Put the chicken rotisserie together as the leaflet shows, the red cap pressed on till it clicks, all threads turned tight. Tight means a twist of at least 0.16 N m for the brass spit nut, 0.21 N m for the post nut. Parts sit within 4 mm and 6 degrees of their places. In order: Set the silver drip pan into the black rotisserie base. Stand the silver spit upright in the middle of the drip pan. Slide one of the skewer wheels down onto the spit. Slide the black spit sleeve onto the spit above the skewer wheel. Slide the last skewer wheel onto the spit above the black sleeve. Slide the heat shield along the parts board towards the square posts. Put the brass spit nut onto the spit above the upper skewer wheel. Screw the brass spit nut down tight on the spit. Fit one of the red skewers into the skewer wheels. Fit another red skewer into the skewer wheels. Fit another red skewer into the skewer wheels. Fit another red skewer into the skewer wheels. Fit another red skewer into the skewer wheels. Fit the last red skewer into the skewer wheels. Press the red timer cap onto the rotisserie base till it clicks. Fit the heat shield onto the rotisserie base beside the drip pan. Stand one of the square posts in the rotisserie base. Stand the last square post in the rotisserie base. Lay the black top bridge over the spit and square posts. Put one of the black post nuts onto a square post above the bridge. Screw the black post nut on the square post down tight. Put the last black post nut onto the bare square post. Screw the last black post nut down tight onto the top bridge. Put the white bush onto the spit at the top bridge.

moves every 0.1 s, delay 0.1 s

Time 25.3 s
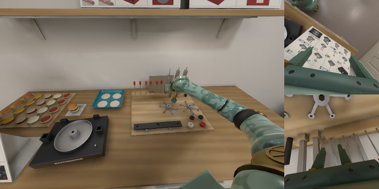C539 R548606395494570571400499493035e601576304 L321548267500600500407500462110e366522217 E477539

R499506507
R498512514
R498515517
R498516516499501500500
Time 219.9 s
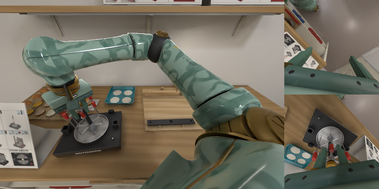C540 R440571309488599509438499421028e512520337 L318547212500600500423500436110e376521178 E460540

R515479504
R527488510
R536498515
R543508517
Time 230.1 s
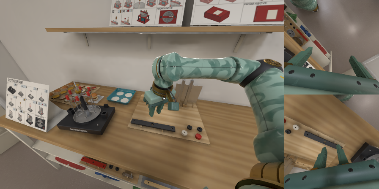C533 R515576328492599515409499458028e589527321 L320550259500600500409500459110e366524211 E475534

R546521509502529500500
R545524508502529500500
R545526507502529499500
R544528506502529499500
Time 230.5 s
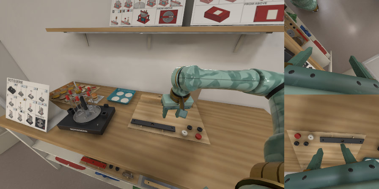C533 R534586332499598520400499499052e605534311 L320550259500600500409500459110e367524211 E475534

R542529504502529499500
R542530503502529499500
R542530501502529499500
R542530500502529499500
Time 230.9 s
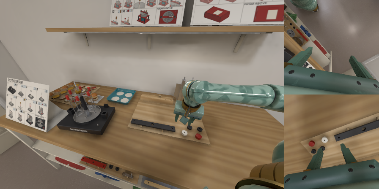C533 R553599333509598520409499542052e616541300 L320550259500600500409500459110e367524211 E475534

R541530499501529499500
R541530498501528498500
R538527497501525498500
R533523496501521499500
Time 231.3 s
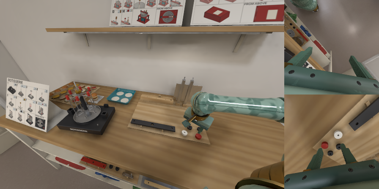C533 R570612333518597516434500576052e622545290 L320550259500600500409500459110e367524211 E475534

R525517496501513499500
R517511498501506499500
R509506499
hold
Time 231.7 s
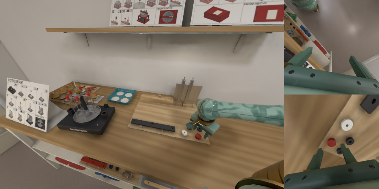C533 R580618332522597514448499586052e625546284 L320550259500600500409500459110e366524211 E475534

hold
hold
R501507502
R503516503
R504521504
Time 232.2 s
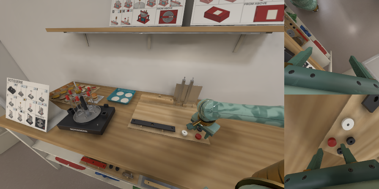C533 R580620332522597514448499586052e625546284 L320550259500600500409500459110e367524211 E475534

R504520504
R503517503
R503513501
R502507500
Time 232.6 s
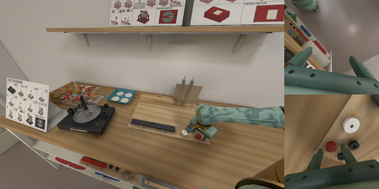C533 R582628334522597514448500586052e623546286 L320550259500600500409500459110e367524211 E475534

hold
hold
R500500500500500500460
R500500500500500500460
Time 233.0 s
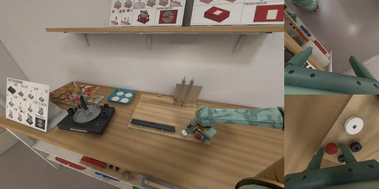C533 R582630334522597514448500586052e623546287 L320550259500600500409500459110e367524211 E475534

R500500500500500500460
R500499499500500500490
R500499499500500500490
R500500500500500500490
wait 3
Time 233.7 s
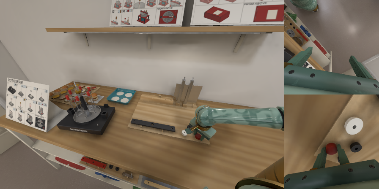C533 R582630334522597514448500585031e623546287 L320550259500600500409500459110e367524211 E475534

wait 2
R499489500
R496479501
R484476503
R469478505500499500500
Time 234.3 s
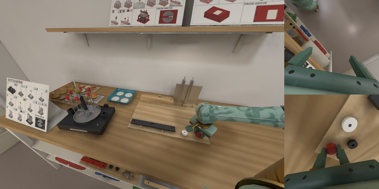C533 R581625334522597514448499586031e624546286 L320550259500600500409500459110e366524211 E475534

R457479505500495500500
R450481505500491500500e477494538
R447483504500487500500
R447484503500485500500
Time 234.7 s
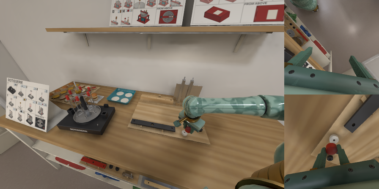C533 R562616337521596516440499580031e617545298 L320550259500600500409500459110e367524211 E475534

R446486502499484500500
R445486503500483501500
R445488503500483501500
R445489502500483501500e457489528
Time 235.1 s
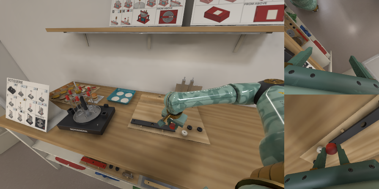C533 R539610338516596520423500563031e602541314 L320550259500600500409500459110e367524211 E475534

R445489502500483501500
R445490502500483500500
R444491502500483500500
R444492502500483501500
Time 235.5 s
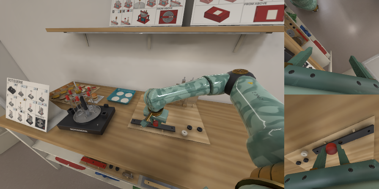C533 R515606339511597524409501542031e582537326 L320550259500600500409500459110e367524211 E475534

R445493502500484501500
R444494503500484501500
R444495503500483501500
R444496503501483501500
